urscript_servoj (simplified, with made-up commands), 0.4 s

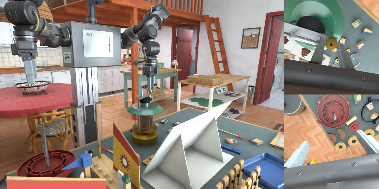R joints 134 54 -138 102 -75 22 -123, 481 -449 400, 0 0 -100, 96 -29 0, 110. L joints 116 2 -133 96 -47 22 -158, 528 97 292, 0 0 -100, -34 94 0, 30. Torso joints 901. Base. Camera 1194 -589 490, -71 66 -24, 68 73 0
right: servoj([2.3408, 0.9468, -2.4099, 1.7783, -1.3027, 0.3835, -2.1501])
right: rq_move(0)
left: servoj([2.0168, 0.0264, -2.3155, 1.6745, -0.8249, 0.3784, -2.7494])
left: rq_move(186)
set_torso([0.901])
set_base([0.000, 0.000, 0.0000])

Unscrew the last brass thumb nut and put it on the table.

left: servoj([1.9999, 0.0254, -2.3202, 1.6704, -0.8197, 0.3645, -2.7513])
left: rq_move(255)
